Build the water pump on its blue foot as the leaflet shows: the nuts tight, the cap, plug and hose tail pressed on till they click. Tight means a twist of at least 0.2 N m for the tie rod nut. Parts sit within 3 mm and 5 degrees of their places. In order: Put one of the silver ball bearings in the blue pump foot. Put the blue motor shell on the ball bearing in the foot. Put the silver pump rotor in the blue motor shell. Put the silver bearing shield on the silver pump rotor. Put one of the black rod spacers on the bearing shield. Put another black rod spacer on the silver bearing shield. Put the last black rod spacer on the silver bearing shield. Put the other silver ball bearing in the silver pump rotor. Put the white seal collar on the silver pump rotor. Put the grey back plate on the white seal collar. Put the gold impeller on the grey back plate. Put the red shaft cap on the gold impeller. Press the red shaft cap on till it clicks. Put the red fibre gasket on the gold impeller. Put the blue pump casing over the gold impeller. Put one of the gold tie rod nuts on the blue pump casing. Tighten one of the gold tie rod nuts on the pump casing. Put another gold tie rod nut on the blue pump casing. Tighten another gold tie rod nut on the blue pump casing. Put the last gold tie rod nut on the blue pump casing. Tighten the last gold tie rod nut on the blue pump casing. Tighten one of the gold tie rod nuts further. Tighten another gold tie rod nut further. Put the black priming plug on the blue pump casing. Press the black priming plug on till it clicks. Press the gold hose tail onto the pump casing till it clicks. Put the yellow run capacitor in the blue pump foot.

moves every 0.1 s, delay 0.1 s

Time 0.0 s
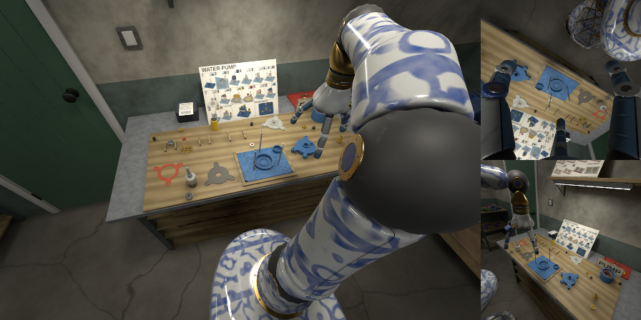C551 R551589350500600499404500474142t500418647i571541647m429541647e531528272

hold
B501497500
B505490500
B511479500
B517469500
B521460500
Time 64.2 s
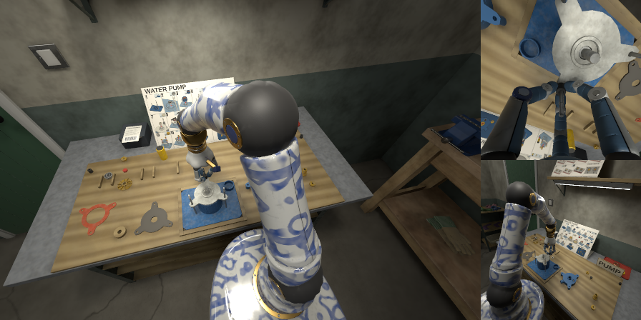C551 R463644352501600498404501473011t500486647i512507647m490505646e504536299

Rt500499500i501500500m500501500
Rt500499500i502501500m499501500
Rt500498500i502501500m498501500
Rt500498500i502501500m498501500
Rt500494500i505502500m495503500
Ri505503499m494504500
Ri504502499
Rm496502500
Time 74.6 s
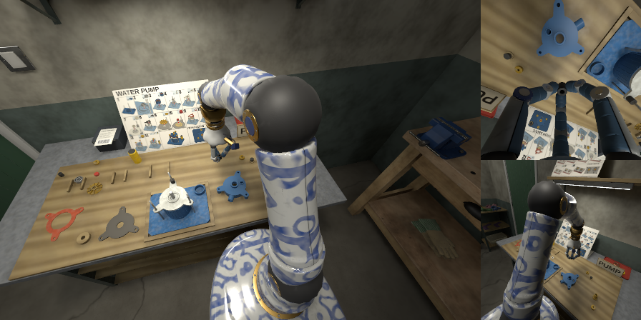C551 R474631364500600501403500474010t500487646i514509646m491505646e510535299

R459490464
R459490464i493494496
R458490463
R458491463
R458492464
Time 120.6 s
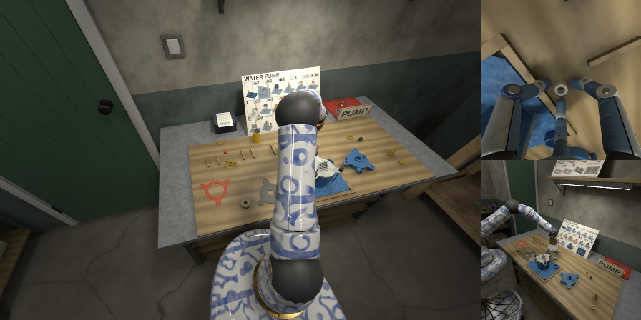C551 R566667394500600500568500574033t500476647i521512647m478513646e529561336

Rt500505500i495498500m504497500
Rt500505500i495498500m504497500
Rt500505500i495498500m504497500
Rt500505500i495497500m504498500
Rt500505500i495497500m504498500
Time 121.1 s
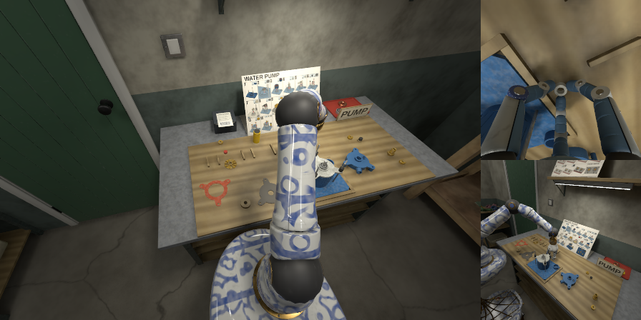C551 R566667394500600500568500574020t500482647i515509647m484509646e529561336

Rt500500499i500499500m502499500
Rt500504498i495497497m504497498
Rt500507496i491494494m508495495
R500499500t500510496i488493493m511494494
R500487500t500510496
R500473500
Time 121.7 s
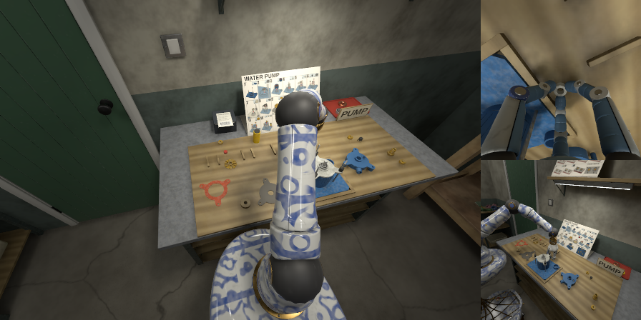C551 R566667394500600500568500574017t500483646i513508646m485508646e529561336

R500460500
R500452500
R501447499500497500500
R501447496500494500500
R504449490499491500500
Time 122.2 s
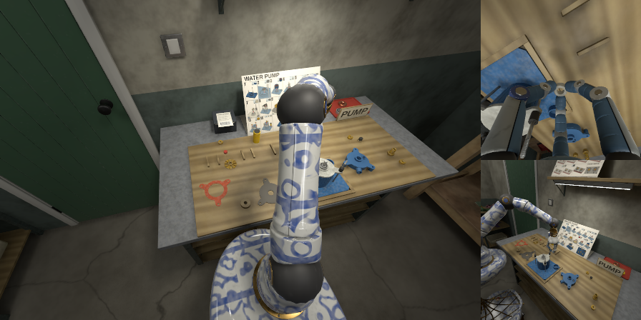C551 R566646394500600501566499575017t500483647i513508646m485508646e528553329

R508453482499488500500
R512462471499487500500
R516473462500487500500
R518488456500487500500
R518501455499488500500
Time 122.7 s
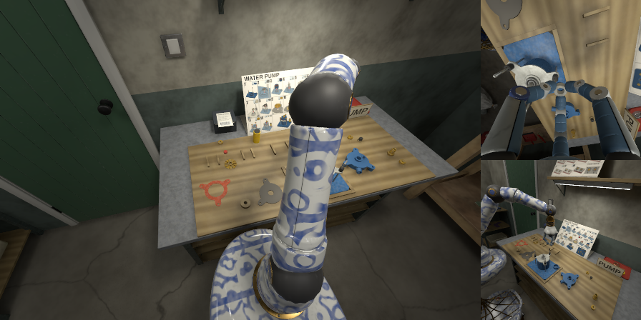C551 R572623382500600501549499587017t500483647i513508646m485508646e530541314

R515512463499491500500
R510518475499493500500
R505513488
hold
hold
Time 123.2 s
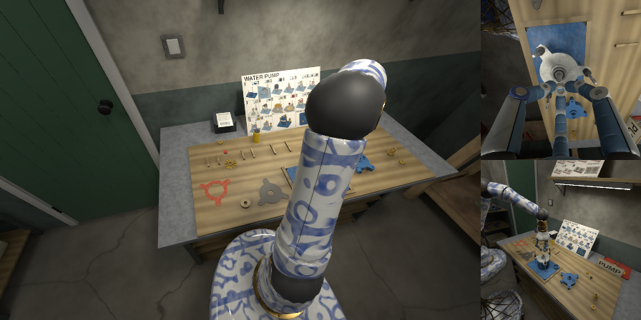C551 R578628366500600501535499594017t500483647i513508646m485508646e532536305

hold
R500509500499500500500
R501517499
R501517499
R500513499e497504507
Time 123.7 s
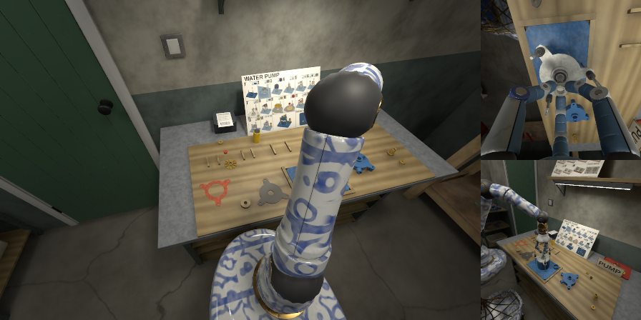C551 R579633365500600500535501594017t500483647i513508646m485508646e533537307

R500512500e497504507
R500513501
R500514500
R500514500
R500509500
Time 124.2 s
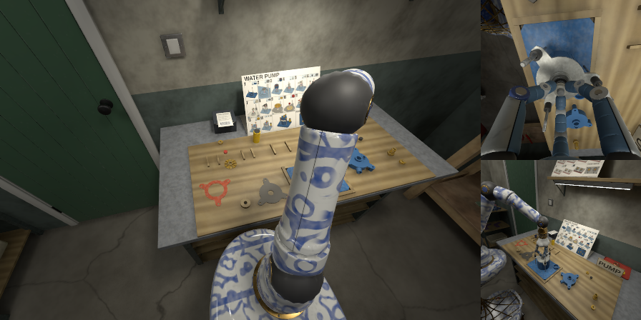C551 R579640365500600500535501594017t500483647i513508646m485508646e532539310

hold
Ri490493495
hold
R500500500t500507497i493495496m508495496
Rt500502499i497498499m503498499
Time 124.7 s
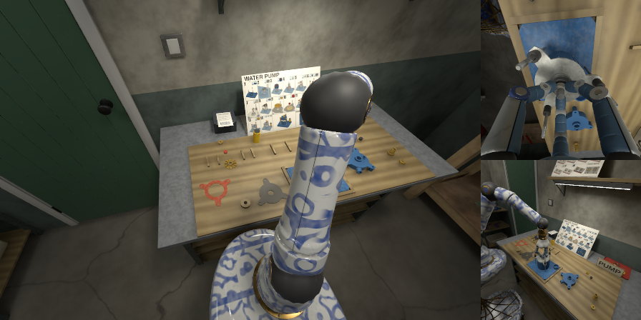C551 R579641365500600500535500594017t500483647i514508646m485508646e533539311

Rt500499500i500501500m499500500
Rt500499500i501501500m499501500
Rt500498500i502501500m498501500
Rt500498500i502501500m498501500
Rt500494500i506503500m495503500
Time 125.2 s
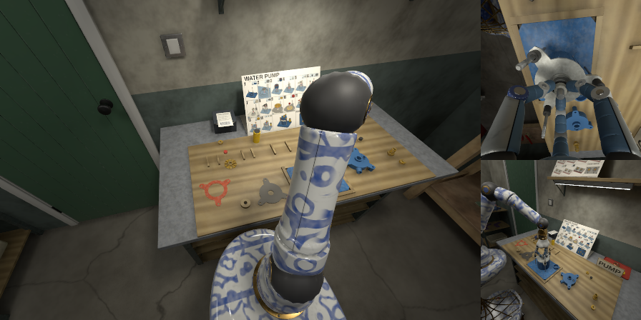C551 R579641365500600500535500594021t500481647i515510647m483509646e533539311

Ri506503500
hold
hold
R500499500m499501500
R500492500
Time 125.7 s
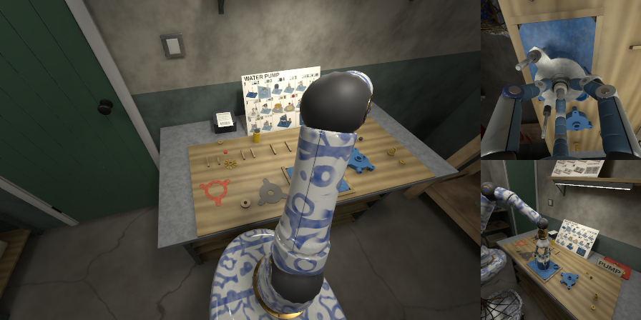C551 R579641365500600500535500594033t500475647i521513647m479512647e533539311

R500485500
R500488500
hold
R500500500
hold
R500498500t500497500i502501500m498501500
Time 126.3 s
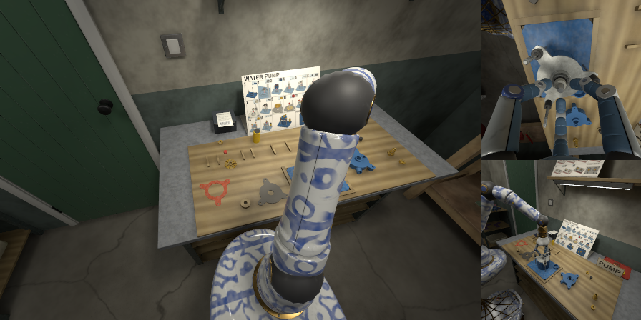C551 R579637365500600500535500594034t500475647i521513647m478512647e532538309

R500486500t500492500i507504500m493504500
R498473499500499500500t500487500i512506500m489507500
R489466496500497500500t500484500i515508500m485509500
R477467493499495500500t500482500i516509500m484509500
R465485488499494500500t500482500i516510500m483509500
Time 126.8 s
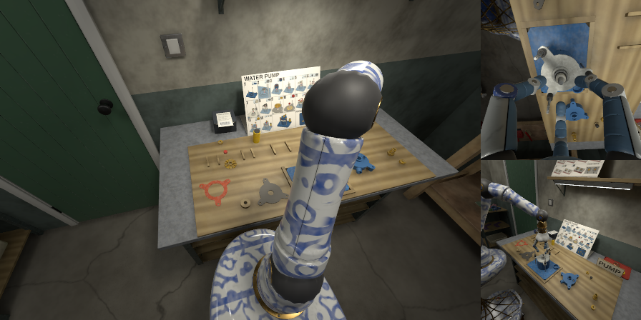C551 R577627365500600500533500594057t500463647i531518647m469518647e531535304

R458506486500493500500t500484500i515509500m485509500
R456521486500493500500m490506500
R458527487500494500500
R460530488500494501500
R461533488500493501500
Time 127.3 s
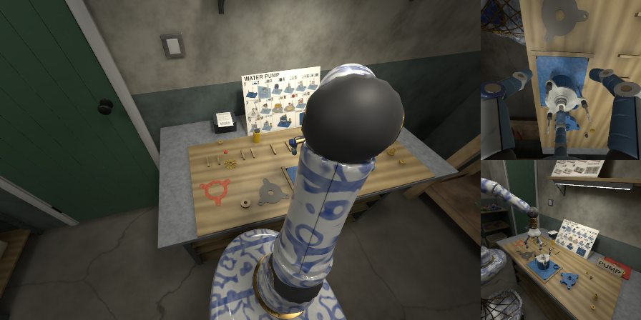C551 R556630358501600500521500598100t500442647i550529647m450529647e527530291

R463534488500493500500
R464535489500494500500
R466537490500494501500
R469538490500494501500
R475534492500495500500
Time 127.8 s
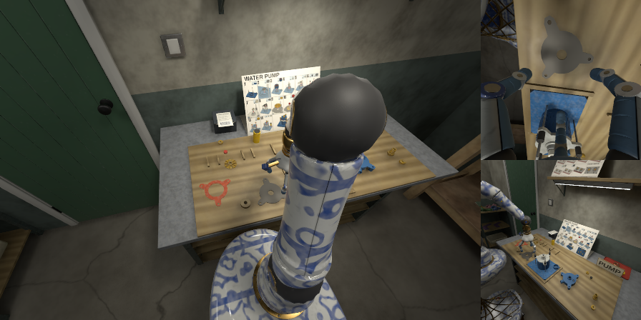C551 R536650351501600500509500600101t500442647i551530647m449529647e522531293

R483527494500497500500
R492516497
R498505499
hold
hold
